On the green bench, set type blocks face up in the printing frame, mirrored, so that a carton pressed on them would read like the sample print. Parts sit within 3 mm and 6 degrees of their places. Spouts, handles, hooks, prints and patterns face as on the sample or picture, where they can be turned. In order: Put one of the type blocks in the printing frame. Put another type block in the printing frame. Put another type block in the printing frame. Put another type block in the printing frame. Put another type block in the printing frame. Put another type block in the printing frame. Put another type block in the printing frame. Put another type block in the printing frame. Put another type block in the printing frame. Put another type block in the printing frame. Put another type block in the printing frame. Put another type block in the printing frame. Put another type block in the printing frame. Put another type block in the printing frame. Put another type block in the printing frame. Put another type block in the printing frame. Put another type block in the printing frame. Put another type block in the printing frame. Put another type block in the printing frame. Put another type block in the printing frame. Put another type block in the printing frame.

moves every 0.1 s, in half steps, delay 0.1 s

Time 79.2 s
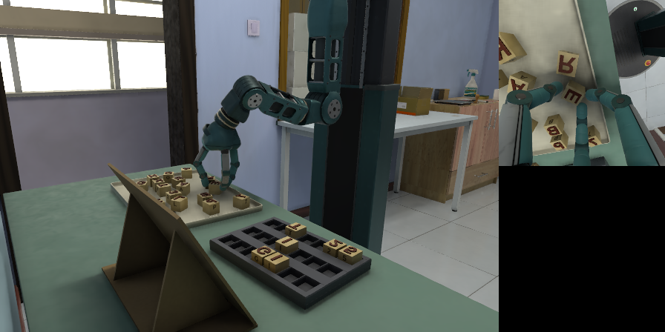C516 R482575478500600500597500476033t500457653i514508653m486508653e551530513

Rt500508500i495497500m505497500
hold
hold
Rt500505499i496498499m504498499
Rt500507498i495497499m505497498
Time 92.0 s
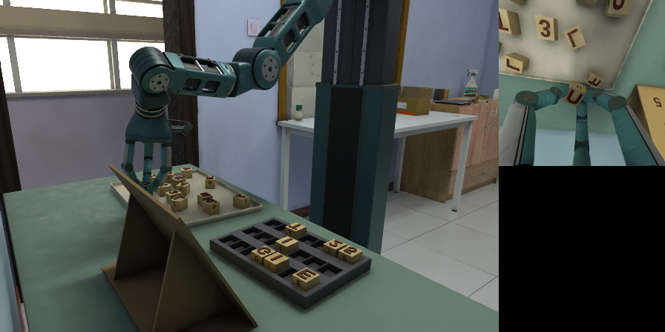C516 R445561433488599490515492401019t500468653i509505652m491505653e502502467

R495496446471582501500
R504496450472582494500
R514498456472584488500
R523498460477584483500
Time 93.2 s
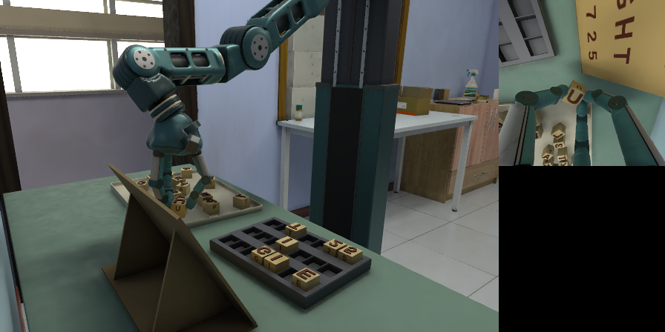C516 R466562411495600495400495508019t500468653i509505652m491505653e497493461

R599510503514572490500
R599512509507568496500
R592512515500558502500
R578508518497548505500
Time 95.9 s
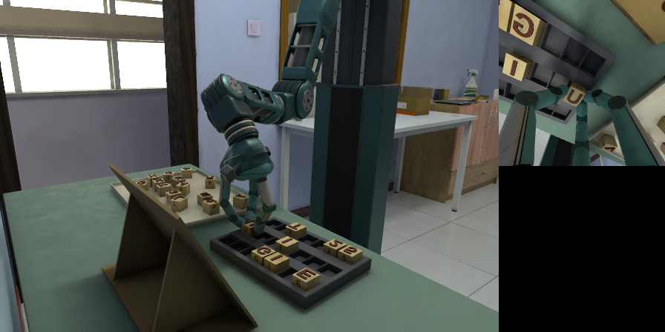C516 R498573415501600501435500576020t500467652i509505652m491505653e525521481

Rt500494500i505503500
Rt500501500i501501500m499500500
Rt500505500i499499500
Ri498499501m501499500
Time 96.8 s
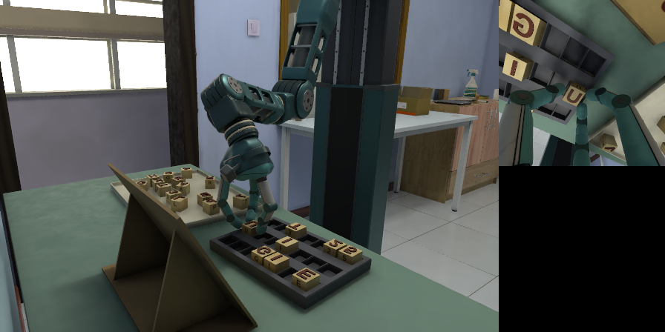C516 R498573415501600501435500576031t500461653i514508653m486508652e525521481

R499480502500502500500
R496472507500504500500
R489472521500512500500
R479478540500524500500
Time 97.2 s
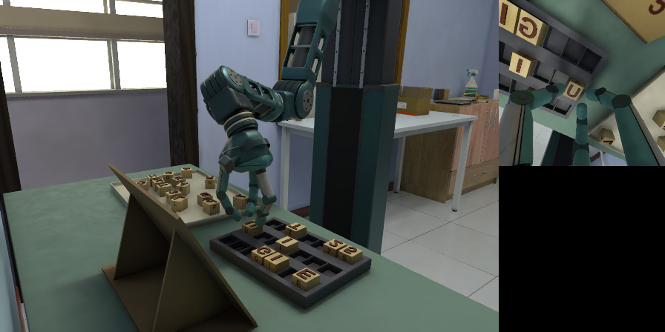C516 R498568416501600501436500577031t500461653i514508653m486508652e525521481

R462486566500538502500
R450494586500550502500
R444500600500558500500
R441500605500562500500
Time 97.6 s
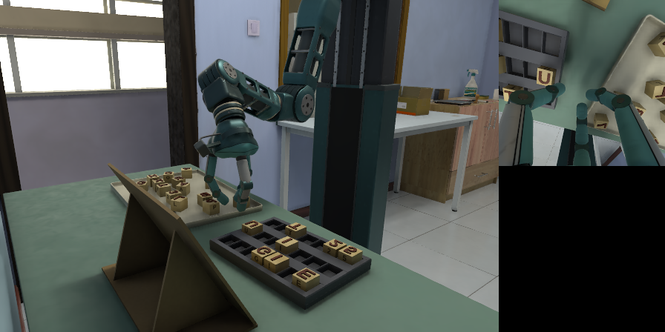C516 R490566430500600500461500592031t500461653i514508653m486508652e527525490

R441500607500564502500
R441500607502562501500
R439500607502562501500
R437502607502564501500
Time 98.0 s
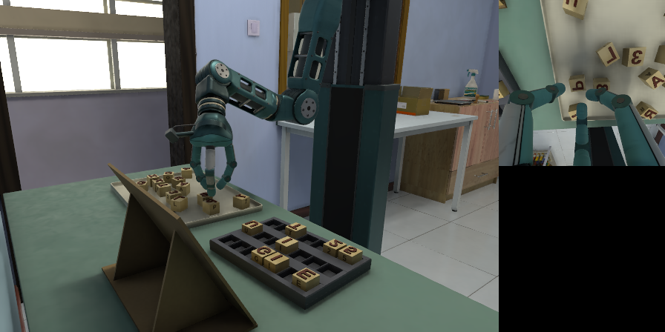C516 R477566452501600500505500600031t500461653i514508653m486508652e532528501

R439504605500564502500
R441506605500562502500
R441510605500562502500
R442516602502560500500
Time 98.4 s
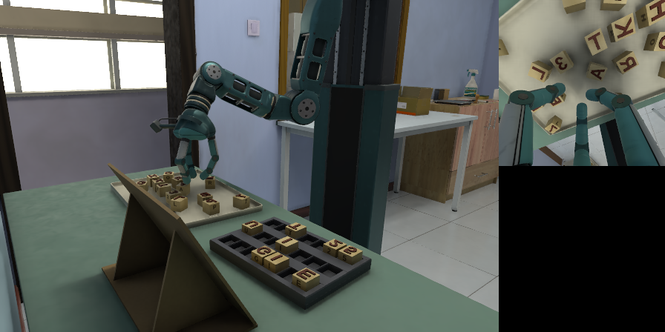C516 R465567474500600499548501588031t500461653i514508653m486508652e534529506

R450516586502550500500
R460512567502538501500
R475506541502524501500
R486502520500512502500
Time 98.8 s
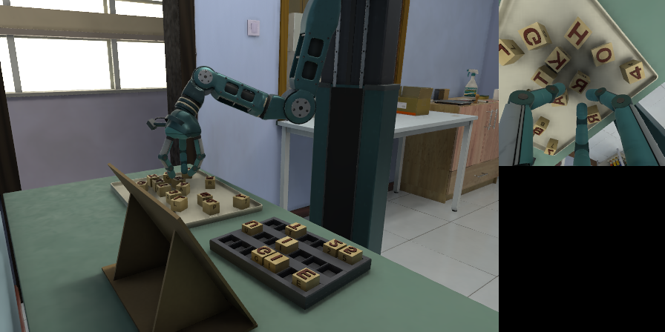C516 R456570490500600500574500567031t500461653i514508653m486508652e532528509

R496500507
hold
R500500500502500500500
hold
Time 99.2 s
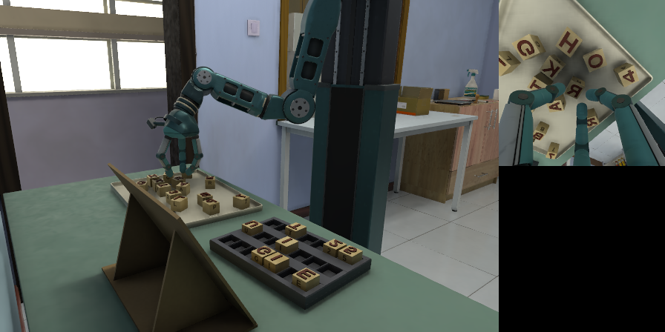C516 R454570492500600500576501565031t500461653i514508653m486508652e532528509

R500500498
hold
hold
hold
R500506500
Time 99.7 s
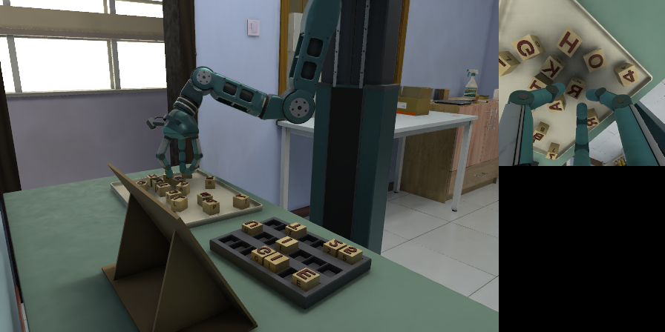C516 R454570492500600500576500565031t500461653i514508653m486508652e532528509

R500512500
R502518500
R500520498
R500518500
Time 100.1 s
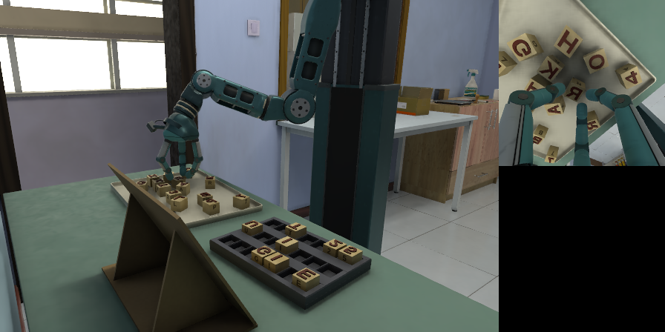C516 R455572492500600500576500565031t500461653i514508653m486508652e532528509

R500514500
hold
hold
hold
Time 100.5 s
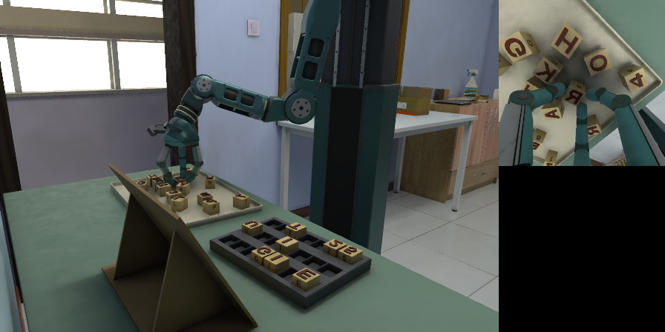C516 R455575492500600500576500565031t500461653i514508653m486508652e533529509

Rt500507500i495497500m505497500
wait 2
Rt500505499i497498499m503498499
Rt500507499i495497498m505497499
Rt500510498i494496497m506496498
Rt500511498i492496497m507496498
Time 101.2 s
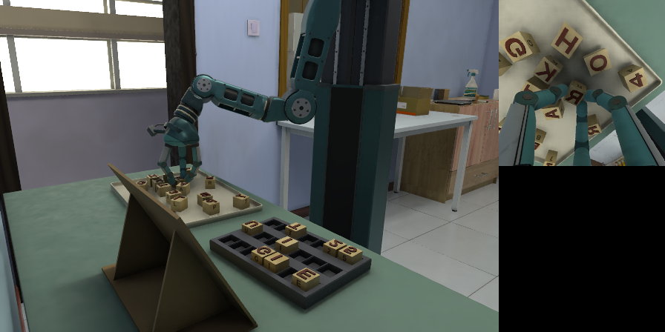C516 R455575492500600500576500565021t500467653i510506653m490506653e533529509

Rt500513497i492495496m508496496
Rt500514496i492495496
Rt500515494i492495495m507496495
hold
hold
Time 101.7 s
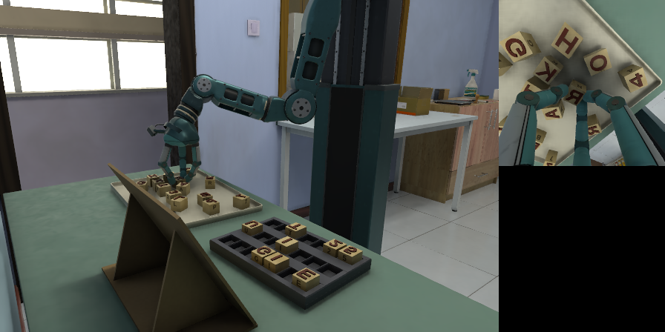C516 R455574492500600500576500565019t500467653i509505653m491505653e533529509

R500496500
R500488500
R500474500
R500462498
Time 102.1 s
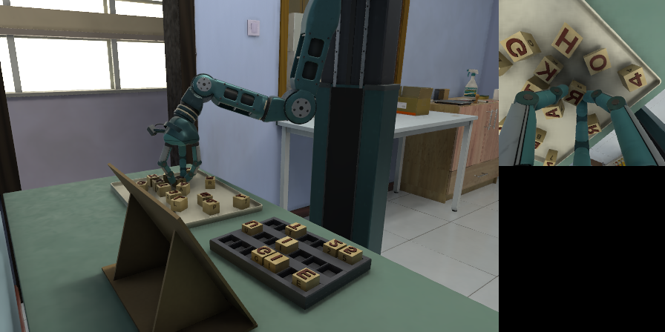C516 R455574492500600500576500565019t500468653i509505653m491505652e533528509

R502456491500496500500
R508454480500490500500
R518462457500478500500
R529474431500466500500
